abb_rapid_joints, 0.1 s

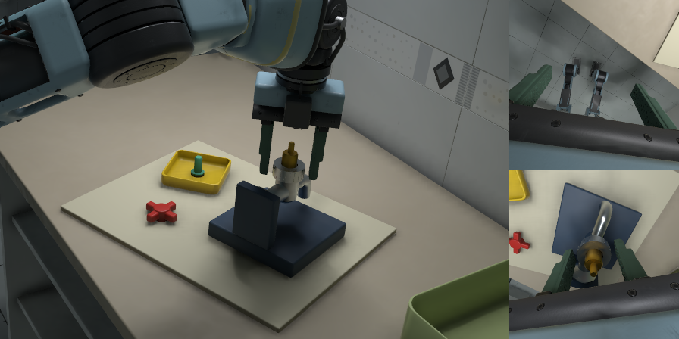R joints -6 133 24 74 128 -77 151, 569 -491 117, 0 0 -100, 54 -84 0, 54. L joints 156 12 -77 88 -60 108 -96, 427 7 290, 0 0 -100, 0 -100 0, 110. Torso joints 261. Base. Camera -211 -945 603, 73 48 -48, 59 -80 10
T_ROB_R: MoveAbsJ [-5.5,133.3,23.5,73.7,128.2,-76.9,151.1], vmax, fine, tool0;
T_ROB_R: g_MoveTo 54.2;
T_ROB_L: MoveAbsJ [155.7,11.6,-77.1,87.7,-60.0,108.0,-95.6], vmax, fine, tool0;
T_ROB_L: g_MoveTo 110.0;
Set_torso [261.5];
Set_base [0.0,0.0,0.0];

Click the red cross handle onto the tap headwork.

T_ROB_R: MoveAbsJ [-5.0,133.5,23.6,73.4,128.4,-77.6,151.1], vmax, fine, tool0;
Set_base [-0.1,-0.1,0.0];
